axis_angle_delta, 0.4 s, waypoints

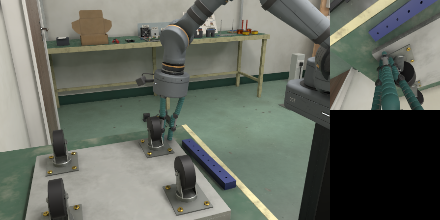R 534 -117 826, 13 -4 -99, -24 97 -7, 20. Base. Camera 754 652 1215, -26 -90 -36, -96 29 -2

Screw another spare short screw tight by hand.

position: -0.1 -0.2 0.0; rotation: 0.02 0.04 1.00 10.1
base: 0.0 -0.1 0.0
